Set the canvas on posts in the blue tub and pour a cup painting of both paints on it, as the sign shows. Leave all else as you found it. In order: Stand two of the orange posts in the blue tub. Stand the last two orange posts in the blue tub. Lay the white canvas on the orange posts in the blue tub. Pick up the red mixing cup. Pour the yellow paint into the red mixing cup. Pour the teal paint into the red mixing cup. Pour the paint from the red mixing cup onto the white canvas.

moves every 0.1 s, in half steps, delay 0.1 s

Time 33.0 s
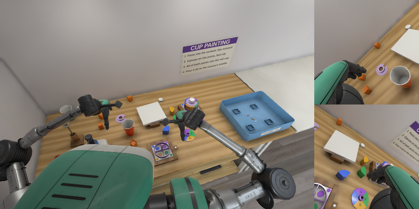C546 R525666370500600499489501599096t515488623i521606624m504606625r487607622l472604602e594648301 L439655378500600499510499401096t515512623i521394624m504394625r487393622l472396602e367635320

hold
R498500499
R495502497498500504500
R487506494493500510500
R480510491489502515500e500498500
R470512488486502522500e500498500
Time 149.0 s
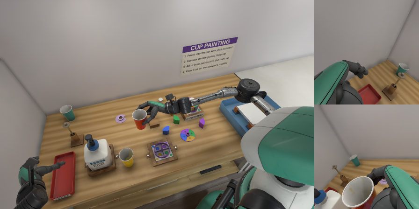C546 R476658381425549456449500586053t515511624i523580625m506578625r490543555l478542551e606638406 L395647322510564576599500487088t515505624i523402625m507402626r490460566l478461560e484631230

B529539461
B532544455
B535548451
B538551448
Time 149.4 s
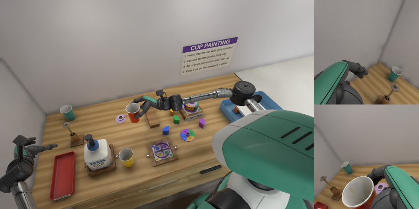C546 R467658392420550465460500592053t515511624i523580625m506578625r490543555l478542551e599638402 L379647344519564574597500475088t515505624i523402625m507402626r490460566l478461560e458631241

B539552447
B539552447
B538551448
B537549449
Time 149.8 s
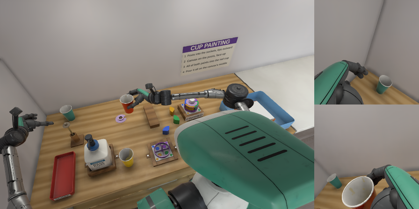C546 R458658409416550479475500597053t515511624i523580625m506578625r490543555l478542551e590638397 L363648376531564570592500460088t515505624i523402625m507402626r490460566l478461560e425631261

B534546453
B531541458
B526536463
B522530469
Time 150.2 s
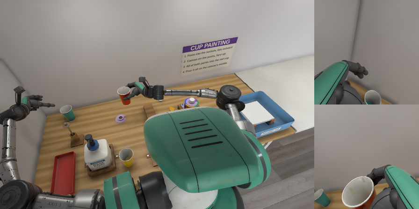C546 R452658425414550490489500599053t515511624i523580625m506578625r490543555l478542551e582638394 L354648405541564565585500447088t515505624i523402625m507402626r490460566l478461560e399631284

B516523477
B511515485
B505508492
hold
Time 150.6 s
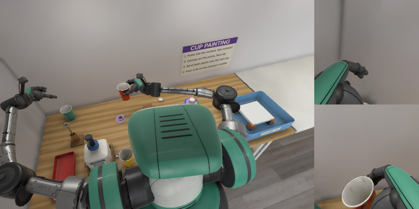C546 R450658432413550496495500600053t515511624i523580625m506578625r490543555l478542551e577638393 L351648418545564562582500442088t515505624i523402625m507402626r490460566l478461560e387631297

hold
hold
hold
Ri500496500m500496500
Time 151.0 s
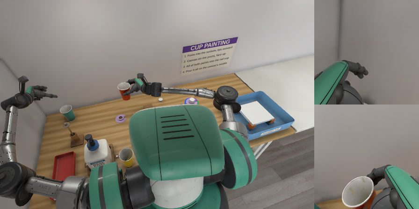C546 R451658432413550496496500600053t515511624i523580625m506578625r490543555l478542551e577638393 L352647418544564562582500442088t515505624i523402625m507402626r490460566l478461560e386631297

hold
hold
L501518498
L501540498
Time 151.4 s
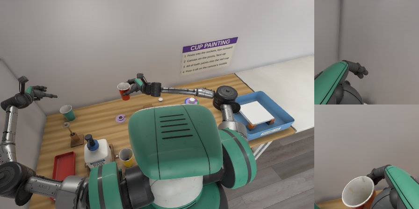C546 R451658432413550496496500600053t515511624i523580625m506579625r490543555l478542551e577638393 L352649418544564562582500442088t515505624i523402625m507402626r490460566l478461560e386632297

L501562498
L501574498
L501578498
L503574499
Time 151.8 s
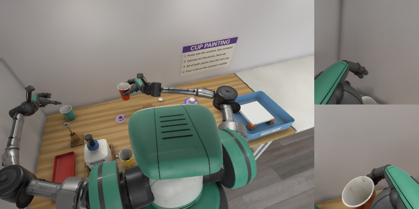C546 R451658432413550496496500600053t515511624i523580625m506579625r490543555l478542551e577638393 L352662418545564562582500442088t515505624i523402625m507402626r490460566l478461560e385635296

L503560499
L501542498
L501520498
hold
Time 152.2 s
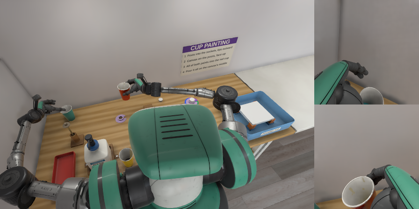C546 R451658432413550496496500600053t515511624i523580625m506579625r490543555l478542551e577638393 L352674418545564563582500442088t515505624i523402625m507402626r490460566l478461560e385639296

hold
hold
L497526501t500495500i500505500m499504500
L496554505
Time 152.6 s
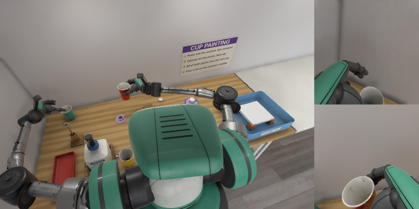C546 R451658432413550496496500600053t515511624i523580625m506579625r490543555l478542551e577638393 L352674418545564563582500442088t515505625i523402625m507402626r490460566l478461560e385639296

L500576513m500504500e504518526
L505580522499500502500t500497500r500500499
L514564531t500499500
L519544531
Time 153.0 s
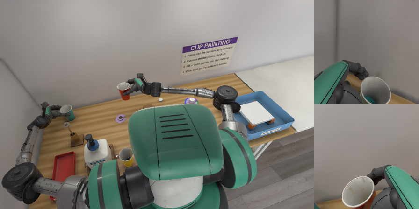C546 R451658432413550496496500600053t515511624i523580625m506579625r490543555l478542551e577638393 L353692422545564562581500442078t515499625i523407625m507406626r490460566l478461560e387644303

L513520519t500501500
Lr500500501
L501498498
hold
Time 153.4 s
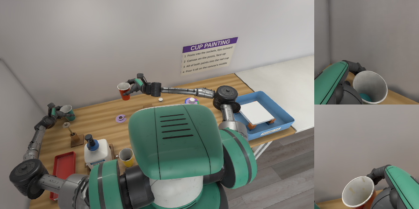C546 R451658432413550496495500600053t515511624i523580625m506579625r490543555l478542551e577638393 L355695425544564562582500442078t515500625i523407625m507406626r490460566l478461560e388646305

hold
Lt500498500i500502500m500502500
Lt500492500i500508500m500508500
Lt500489500i500512500m500512500
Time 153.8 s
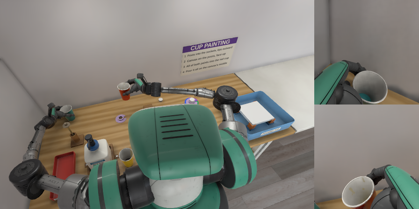C546 R451658432413550496496500600053t515511624i523580625m506579625r490543555l478542551e577638393 L355695425544565562582500442076t515499625i523408625m507407626r490460566l478461560e387645305

Lt500489500i500511500m500512500
Lt500490500i500510500m500511500
Lt500502500i501500500m500506500
Lt500497500i500500499m500501499r500500499
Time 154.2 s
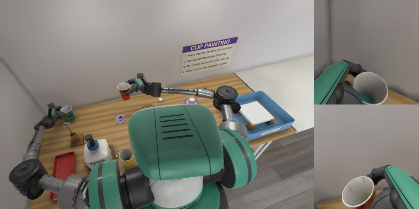C546 R451658432413550496496500600053t515511624i523580625m506579625r490543555l478542551e577638393 L355695425544565562582500442055t515491625i524420626m507421626r490460566l478461560e387645305

Lt500491500i500501500m500501499r500500497l501500498
R498496499 L500494500t500489499i500503500
R491480496500496500500 L500474500i500505500m500505499r500500497l501500497
R481458493500492500500 L503450499502502501500i499506499m500507499r500500497
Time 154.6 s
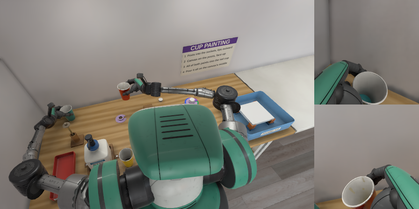C546 R450657432413550495494501600053t515511624i523580625m506579625r490543555l478542551e576637393 L355692425544565562582500442053t515488624i524420625m507419626r490460563l479460557e387644305

R469436490500488500500 L514426502503504503500r500500497l500500498
R460422486500484500500 L528412506501506507500r500500497l500500498
R458414485500482500500e463448499 L542408510502508510500t501491499m499504499r500500497l500500498e496460485
R458414485501484498500e460448497 L552410515505510513500e498462490
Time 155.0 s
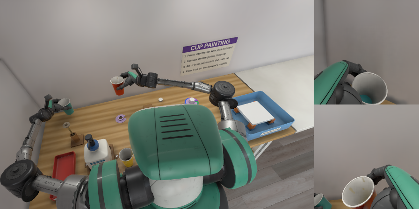C546 R443643430414550487485501599053t515511624i523580625m506579625r490543555l478542551e572632393 L359677426544565562579504439052t515489624i523422625m507421625r490460560l479460555e386640302

R459416488503484499500e459458494 L557410515505512513500i500503500m500504499r500499498l500499498
R462422487502484501500e459470494 L557410515505512513500
R469436490499488502500e460478495 L557410515505512513500
R479456493500492500500e471486496 L559412516504512515500i500504500r500499498l500499498
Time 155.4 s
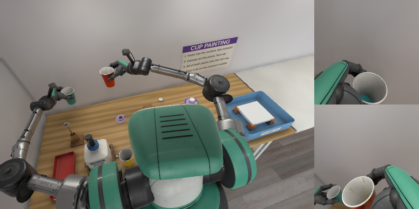C546 R434625426417550476472500596053t515511624i523580625m506579625r490543555l478542551e560621392 L373656429542568561572515433052t515488624i523421625m506421625r490460558l479459553e386631300

R489476495e484490497 L559412516504512515500
R496492498 L559410516505514513500
R502498501499500502500 L557412515505514513500t500492500r499498499
L557412515505512513500
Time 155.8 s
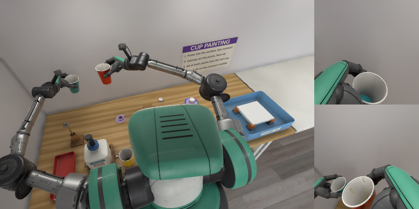C546 R432622426417550475471500596053t515511624i523580625m506579625r490543555l478542551e558620392 L384639432540570559564524427052t515488624i524421625m506421625r490459556l478459551e387627301

L557412515505512513500
L558410513507512514500
L558412513506512516500e515464525
L558412513504512515500e519460526
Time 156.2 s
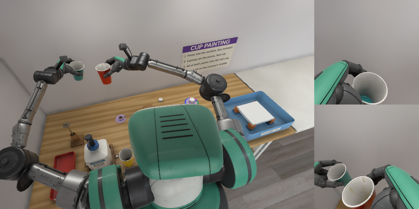C546 R432622426417550474470500596053t515511624i523580625m506579625r490543555l478542551e559620392 L396620435538572559555534423052t515488624i524421625m506421625r490457556l478458551e389622306

L560414512506510516500e520462529
L561420506510510522500e518466519
L561444491514506531500
L558470478519502535500
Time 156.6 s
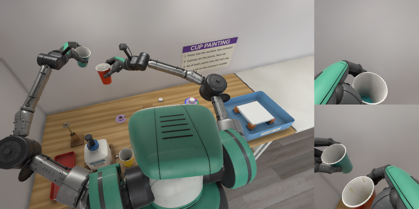C546 R432622426417550474470500596053t515511624i523580625m506579625r490543555l478542551e559620392 L409602437531574560542546422052t515488624i524421625m506421625r490457556l478458551e393613311

L547484475519500531500
L532492479514500522500
L516498490506502511500
hold
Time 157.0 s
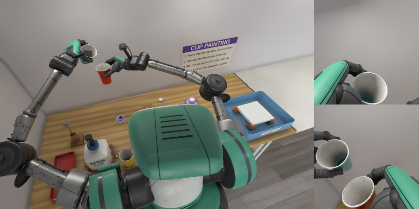C546 R432622426417550474470500596053t515511624i523580625m506579625r490543555l478542551e559620392 L417600433516571569531563428052t515488624i524421625m506421625r490457556l478458551e392613306

L502500501500500500500
L502500501
hold
hold
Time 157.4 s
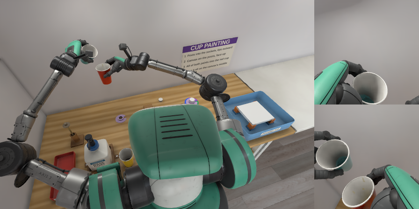C546 R432622426417550474470500596053t515511624i523580625m506579625r490543555l478542551e559620392 L417600433516571569531563428052t515488624i524421625m506421625r490457556l478458551e392613306

hold
hold
hold
hold
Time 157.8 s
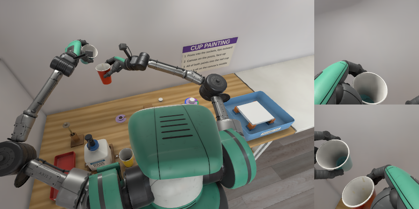C546 R432622426417550474470500596053t515511624i523580625m506579625r490543555l478542551e559620392 L417600433516571569531562428052t515488624i524421625m506421625r490457556l478458551e392613306

hold
L503496497505500509500
L508494497511500518500
L511492494516500527500
